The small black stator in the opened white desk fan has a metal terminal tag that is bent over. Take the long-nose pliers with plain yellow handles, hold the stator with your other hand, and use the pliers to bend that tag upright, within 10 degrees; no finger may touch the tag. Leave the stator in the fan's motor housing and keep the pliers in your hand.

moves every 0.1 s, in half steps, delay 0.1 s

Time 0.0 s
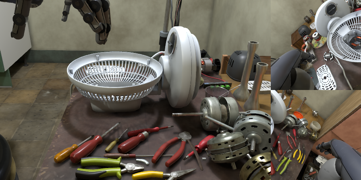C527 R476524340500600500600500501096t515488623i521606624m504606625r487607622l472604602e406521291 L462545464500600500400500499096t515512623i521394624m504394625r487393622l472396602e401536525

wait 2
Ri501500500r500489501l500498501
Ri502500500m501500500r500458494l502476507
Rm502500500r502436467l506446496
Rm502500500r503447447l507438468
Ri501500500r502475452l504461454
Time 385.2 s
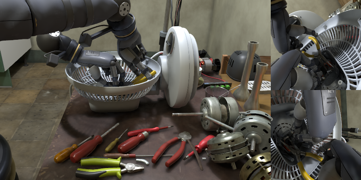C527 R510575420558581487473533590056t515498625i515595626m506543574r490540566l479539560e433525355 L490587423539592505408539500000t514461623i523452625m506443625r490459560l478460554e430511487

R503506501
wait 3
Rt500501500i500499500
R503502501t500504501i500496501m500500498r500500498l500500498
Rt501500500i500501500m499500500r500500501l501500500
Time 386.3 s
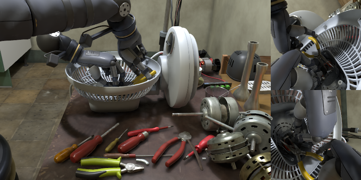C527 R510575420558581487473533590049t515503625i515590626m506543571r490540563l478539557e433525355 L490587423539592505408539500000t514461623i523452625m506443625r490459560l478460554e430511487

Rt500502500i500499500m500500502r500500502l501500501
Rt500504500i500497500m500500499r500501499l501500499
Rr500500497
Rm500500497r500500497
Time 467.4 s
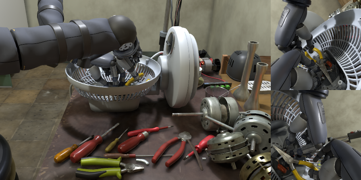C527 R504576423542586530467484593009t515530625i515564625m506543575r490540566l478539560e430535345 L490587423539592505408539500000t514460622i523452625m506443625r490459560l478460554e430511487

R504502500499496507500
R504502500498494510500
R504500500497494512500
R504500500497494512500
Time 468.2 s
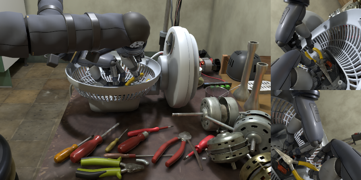C527 R504576424530591530463482591009t515529625i515564625m506543575r490540566l478539560e431529358 L490587423539592505408539500000t514460622i523452625m506443625r490459560l478460554e430511487

R505512502
R504512505
R503512503
R505510502
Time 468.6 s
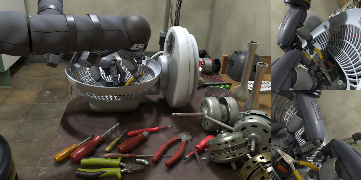C527 R505578424530591530463482591009t515529625i515564625m506543575r490540566l478539560e431529360 L490587423539592505408539500000t514460622i523452625m506443625r490459560l478460554e430511487

R505510502
hold
R504506500
hold
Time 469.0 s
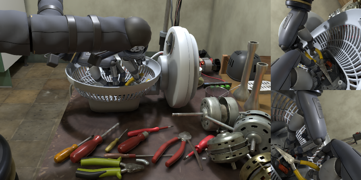C527 R505579424530591530463482591009t515529625i515564625m506543575r490540566l478539560e431529362 L490587423539592505408539500000t514460622i523452625m506443625r490459560l478460554e430511487

hold
Rt500503500i500500501
Rt500506500i500496501
Ri500495500
Rt500506500i501493500
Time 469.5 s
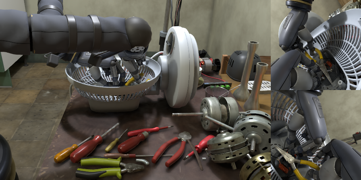C527 R505579424530591530463482591005t515533625i515563626m506543575r490540566l478539560e431529362 L490587423539592505408539500000t514460622i523452625m506443625r490459560l478460554e430511487

Ri501493500
Rt500502499i500497499
Rt500506497i501494497m500500498r500500498l501500498
Rt501507497i501494497m500500497r500500497
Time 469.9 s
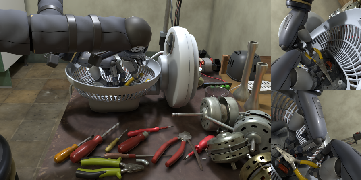C527 R505578424530591530463482591002t515534625i516559626m506543575r490540566l478539560e431529362 L490587423539592505408539500000t514460622i523452625m506443625r490459560l478460554e430511487

Rt501509498i501493498m500500497l501500497
Rm500500497r500500497
Rt500507498m500500497r500500497l500500497
hold
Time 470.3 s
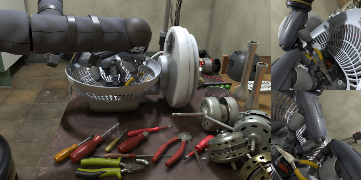C527 R505579424530591530463482591001t515535625i516559626m507544571r490540563l479539557e431529362 L490587423539592505408539500000t514460622i523452625m506443625r490459560l478460554e430511487

Rm500500497r500501497l500501498
hold
hold
hold
Rt501507498m500500498r500501499l500501499
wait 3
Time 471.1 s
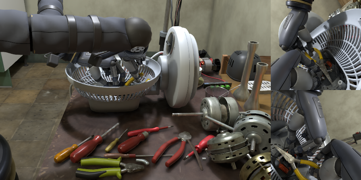C527 R505579424530591530463482591001t515535624i516558626m507544566r490542559l478541553e431529362 L490587423539592505408539500000t514460622i523452625m506443625r490459560l478460554e430511487

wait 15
Rt502512497i502489496
R502502499500500500500t502517495i503483494
R500502500501500497500t502519494i503482493m500501498r500501498l500500499
Rl500500498e500502474
R502502499501500497500m500501498l500501498
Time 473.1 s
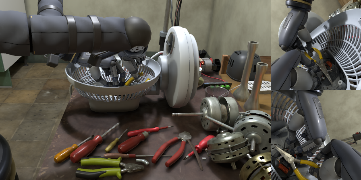C527 R505578424531590530463482591000t515536625i516558626m507544565r490542558l478541553e431530359 L490587423539592505408539500000t514460622i523452625m506443625r490459560l478460554e430511487

Rm500500498r499500499
R502502499
hold
hold
